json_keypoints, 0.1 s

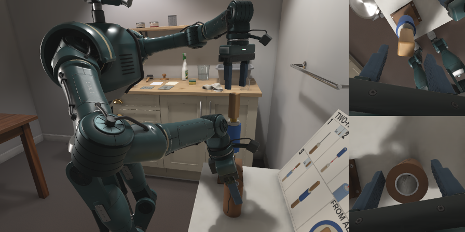R 471 -246 879, 33 -1 -94, -4 -100 -1, 72. L 483 -71 1150, 0 0 -100, -78 -63 1, 56. Base. Camera 365 -767 1291, -11 94 -34, 99 10 -4
{"right": {"points": [430.5, -244.8, 991.8, 472.5, -199.8, 879.0, 468.7, -291.7, 878.4]}, "left": {"points": [483.6, -70.5, 1270.1, 453.4, -95.0, 1150.3, 512.7, -46.9, 1149.9]}, "base": [0.0, 0.0, 0.000]}

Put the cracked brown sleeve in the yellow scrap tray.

{"left": {"points": [482.7, -65.9, 1270.6, 453.5, -90.9, 1150.6, 512.4, -42.3, 1150.5]}, "base": [-0.1, 0.2, 0.000]}
